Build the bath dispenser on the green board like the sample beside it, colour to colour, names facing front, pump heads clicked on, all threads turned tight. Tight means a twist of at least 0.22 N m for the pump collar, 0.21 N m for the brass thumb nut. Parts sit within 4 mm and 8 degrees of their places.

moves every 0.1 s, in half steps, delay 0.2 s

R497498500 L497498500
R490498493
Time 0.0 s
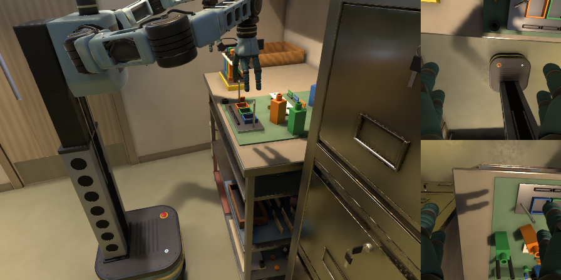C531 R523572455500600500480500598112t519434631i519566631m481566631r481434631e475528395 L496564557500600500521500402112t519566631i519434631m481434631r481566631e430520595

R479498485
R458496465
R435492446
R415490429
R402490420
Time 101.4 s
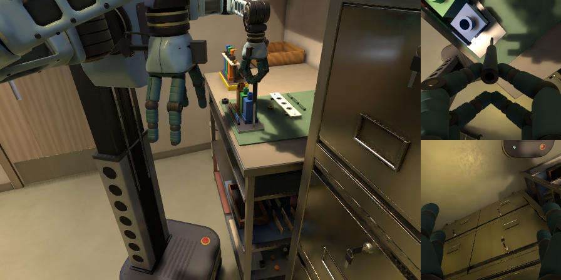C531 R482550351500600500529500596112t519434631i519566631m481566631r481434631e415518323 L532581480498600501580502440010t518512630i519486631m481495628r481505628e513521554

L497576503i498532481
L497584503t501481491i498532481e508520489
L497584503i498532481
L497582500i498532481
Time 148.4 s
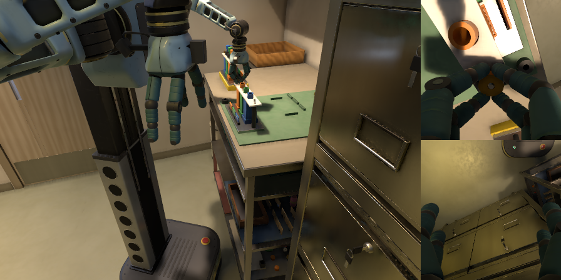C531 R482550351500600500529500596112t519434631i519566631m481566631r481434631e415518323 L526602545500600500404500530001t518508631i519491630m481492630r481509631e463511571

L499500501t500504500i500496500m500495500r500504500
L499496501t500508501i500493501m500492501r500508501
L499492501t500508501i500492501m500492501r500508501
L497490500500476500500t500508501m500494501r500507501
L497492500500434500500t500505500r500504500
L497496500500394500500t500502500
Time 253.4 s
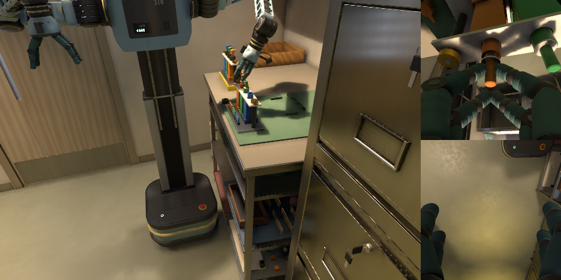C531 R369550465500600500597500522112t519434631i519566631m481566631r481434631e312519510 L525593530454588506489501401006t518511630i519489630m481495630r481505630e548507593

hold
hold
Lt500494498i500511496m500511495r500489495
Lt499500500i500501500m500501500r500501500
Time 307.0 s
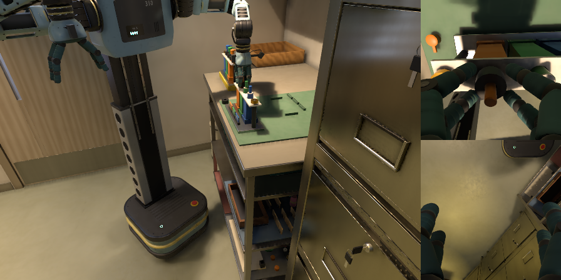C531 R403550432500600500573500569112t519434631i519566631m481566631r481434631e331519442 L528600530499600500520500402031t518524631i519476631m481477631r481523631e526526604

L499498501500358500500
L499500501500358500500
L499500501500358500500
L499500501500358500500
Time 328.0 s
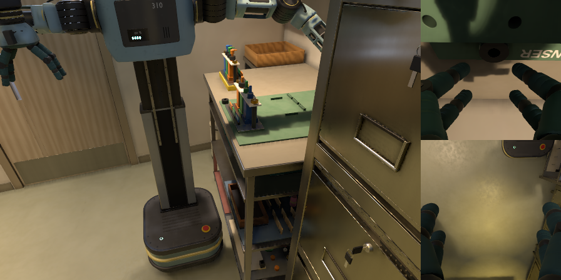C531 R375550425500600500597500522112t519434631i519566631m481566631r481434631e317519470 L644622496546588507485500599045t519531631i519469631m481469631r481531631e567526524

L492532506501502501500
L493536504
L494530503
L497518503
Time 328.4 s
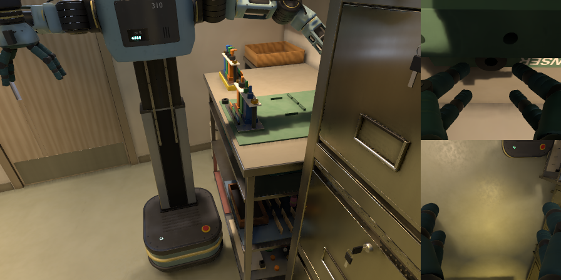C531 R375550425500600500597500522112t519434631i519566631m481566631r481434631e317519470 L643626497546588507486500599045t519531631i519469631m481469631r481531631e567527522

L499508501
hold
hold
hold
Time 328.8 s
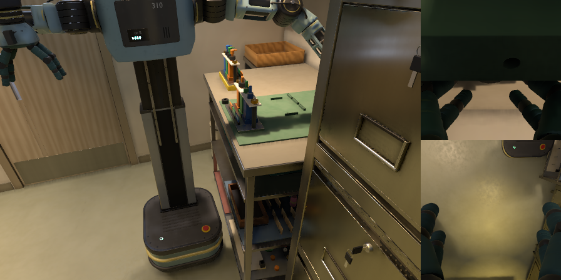C531 R375550425500600500597500522112t519434631i519566631m481566631r481434631e317519470 L643629497546589507486499599045t519531631i519469631m481469631r481531631e567529519

hold
Lt500488500i500512500m500512500r500488500
Lt500496499i500505499m500506499r500494499
Lt500491498i500513497m500513497r500487497
Lt500487496i500521494m500520494r500480494
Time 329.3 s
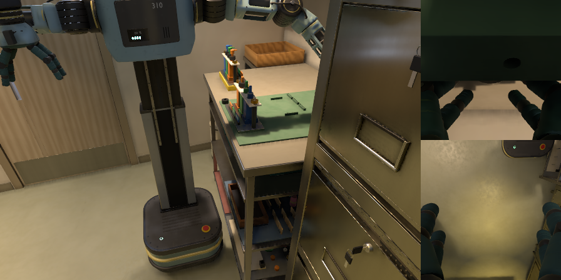C531 R375550425500600500597500522112t519434631i519566631m481566631r481434631e317519470 L643629497546589507486499599037t519526631i519473631m481473631r481527631e567529519

Lt500489497i500515496m500514496r500486496
Li500513497
L499494501t500491498
L499490501i500515496
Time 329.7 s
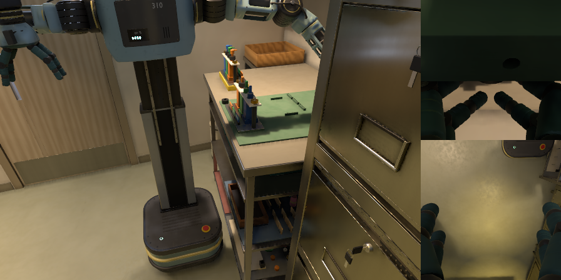C531 R375550425500600500597500522112t519434631i519566631m481566631r481434631e317519470 L643629497546589507486499599030t519523630i519477631m481490627r481511627e567529519

L496476504
L495456511499498499500i500516495m500501500r500499500
L489432526499494499500t500490497
L484410546500490500500i500516495m500502500r500498500
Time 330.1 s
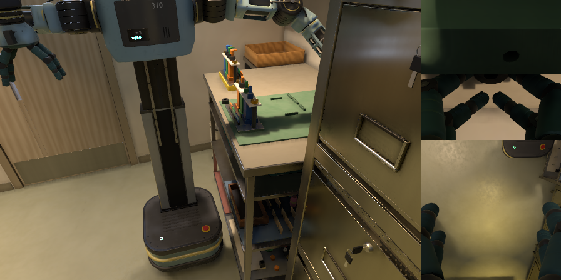C531 R375550425500600500597500522112t519434631i519566631m481566631r481434631e317519470 L643627497546589507486499599030t519523630i519477631m481490627r481510627e567528520

L474396567499486501500t500489497i500518494m500503499r500497499
L468388588499482501500t500488496i500520493m500504498r500496498
L464386601500478500500
L461386607500476500500
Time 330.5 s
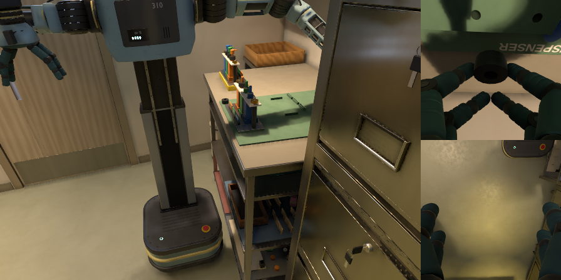C531 R375550425500600500597500522112t519434631i519566631m481566631r481434631e317519470 L640613505545589509480500598030t519522630i519477631m481492626r481508626e564522534

L459386608501476501500
L458386610501476501500
L459388611501476501500
L459388611500476500500
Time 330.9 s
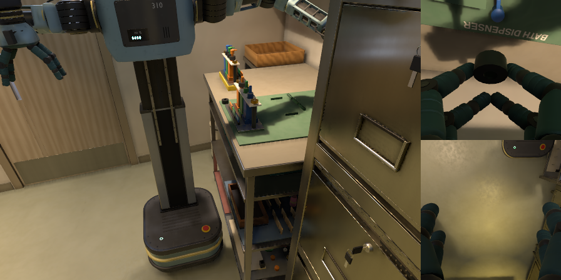C531 R375550425500600500597500522112t519434631i519566631m481566631r481434631e317519470 L634595522544589515468500595029t519522630i519477631m481493626r481507626e555515553

L461390607500476500500e427464558
L462396600500478500500e430468549
L467414583500482500500e443476536
L476436563501486501500e458480523
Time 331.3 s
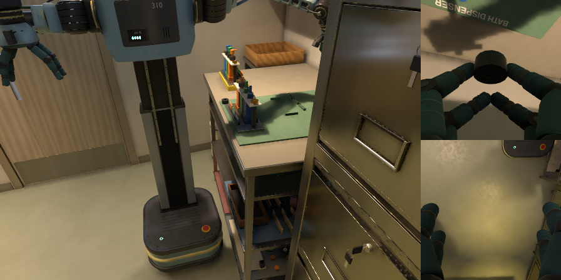C531 R375550425500600500597500522112t519434631i519566631m481566631r481434631e317519470 L627576540542589520456500590029t519522630i519477631m481493626r481507626e542508565

L484460540501490501500
L493478521
hold
hold
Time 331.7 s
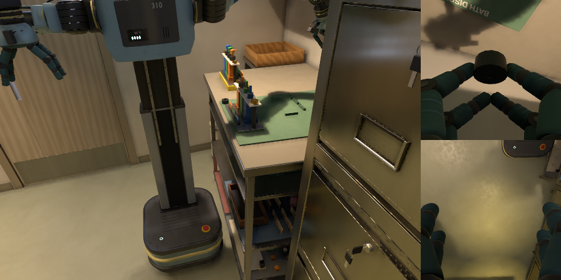C531 R374550425500600500597500522112t519434631i519566631m481566631r481434631e317519470 L623566550540589524449500586029t519522630i519477631m481493626r481507626e534504570

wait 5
L499500499
hold
hold
L500500500 B500499502
B501496509
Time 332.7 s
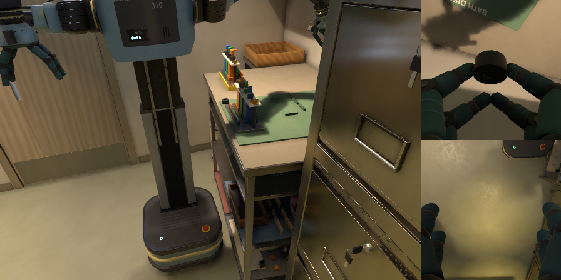C531 R375550425500600500597500522112t519434631i519566631m481566631r481434631e317519470 L623565550539589524448500586029t519522630i519477631m481493626r481507626e534504570

B503492518
B505488529
L494496497 B506485538
B507481548
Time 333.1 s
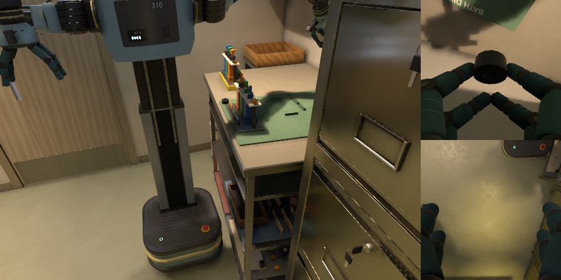C531 R376550422500600500597500526112t519434631i519566631m481566631r481434631e317519463 L621566556538589526445499584029t519522630i519477631m481493626r481507626e529504572

B509477556
B511474563
B512472569
B513470575
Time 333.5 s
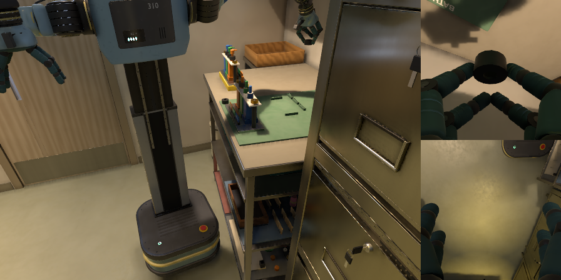C531 R382550411500600500593500537112t519434631i519566631m481566631r481434631e318519447 L609566573535589530436499577029t519522630i519477631m481493626r481507626e517504578

B514468580
B514466584
B515466586
B515466587
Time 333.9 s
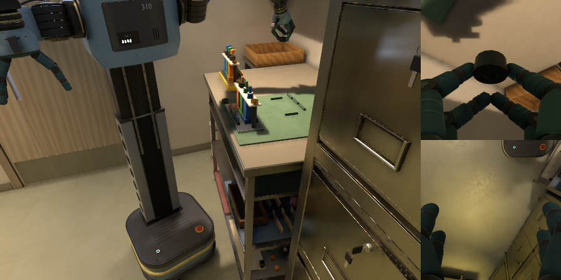C531 R394550394500600500583500555112t519434631i519566631m481566631r481434631e325519415 L583566599528589537421500562029t519522630i519477631m481493626r481507626e492504585

B515466586
B514466584
B514467581
Lt500489497i500521492 B514469578
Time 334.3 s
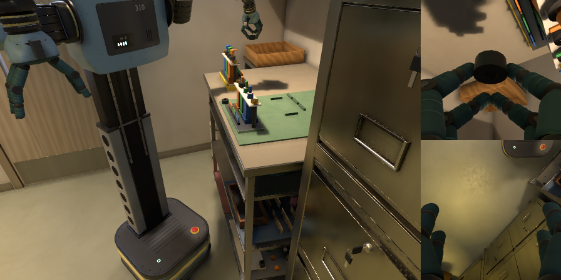C531 R414550377500600500567500574112t519434631i519566631m481566631r481434631e342519381 L547565622519589542409500541029t519522630i519477631m481493626r481507626e462504587

B513471573
B511473566
B509476559
B508479551
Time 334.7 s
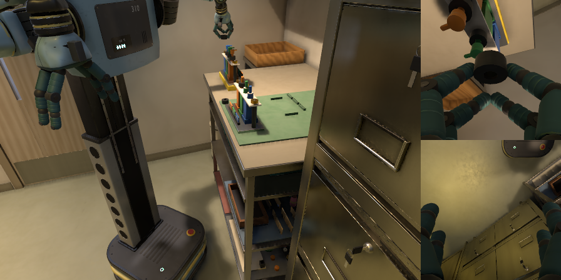C531 R434550366500600500549500587112t519434631i519566631m481566631r481434631e363519354 L509565635509589545402500519029t519522630i519477631m481493626r481507626e435504582

B507483543
B505486533
B503490524
B502494513
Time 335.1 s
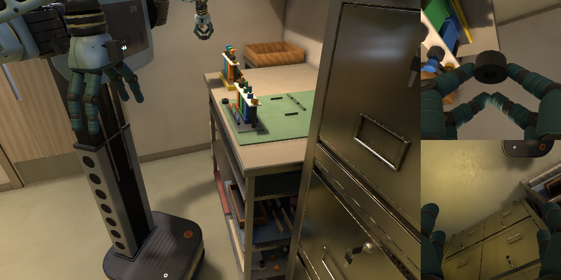C531 R450550362500600500535500594112t519434631i519566631m481566631r481434631e381519339 L483565639502589546400500504029t519522630i519477631m481493626r481507626e418504575

hold
hold
hold
hold
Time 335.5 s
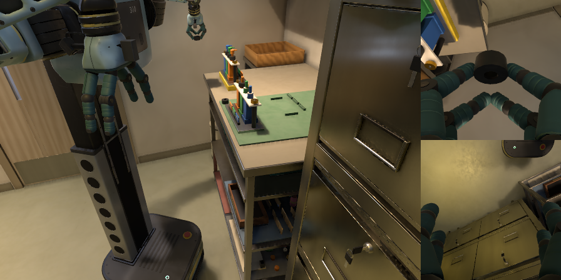C531 R454550361500600500531500595112t519434631i519566631m481566631r481434631e387519335 L475565639500589546400500500029t519522630i519477631m481493626r481507626e413504573

hold
hold
L505500483499506501500
L515504464494514503500
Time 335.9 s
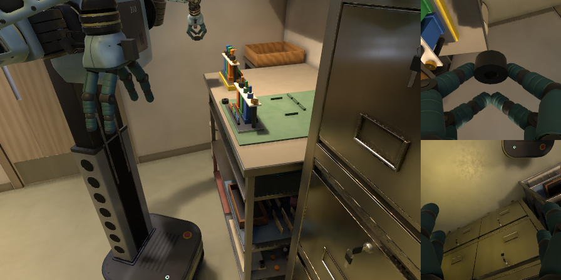C531 R454550361500600500531500595112t519434631i519566631m481566631r481434631e387519335 L476566640500589546400500500029t519522630i519477631m481493626r481507626e413504573

L530508432490530507500
L544512400486542509500
L557514372483556512500
L567516353480562512500e497502500
